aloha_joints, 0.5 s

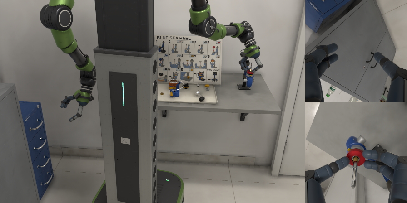R joints 34 11 73 -43 -86 -83, 401 -534 908, -2 -5 -100, 59 81 -5, 24, tips 0 -20 129, 12 20 130, -12 21 131. L joints -16 -46 81 5 -67 85, -82 341 784, -23 66 -72, -54 -70 -47, 72, tips 0 45 145, 12 -44 146, -12 -44 146. Torso joints 824. Base. Camera -1352 -449 1567, 86 23 -45, 26 -97 0
[-0.280, -0.802, 1.418, 0.095, -1.164, 1.489, 0.57, 0.000, 0.045, 0.145, 0.012, -0.044, 0.146, -0.012, -0.044, 0.146, 0.589, 0.183, 1.270, -0.754, -1.502, -1.454, 0.19, 0.000, -0.020, 0.129, 0.012, 0.020, 0.130, -0.012, 0.021, 0.131, 0.824, 0.000, 0.000, 0.000]

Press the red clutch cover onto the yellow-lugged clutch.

[-0.277, -0.802, 1.419, 0.092, -1.165, 1.487, 0.58, 0.000, 0.046, 0.145, 0.012, -0.045, 0.146, -0.012, -0.044, 0.146, 0.590, 0.185, 1.256, -0.754, -1.492, -1.447, 0.07, 0.000, -0.008, 0.122, 0.012, 0.010, 0.125, -0.012, 0.011, 0.126, 0.824, 0.000, 0.000, 0.000]
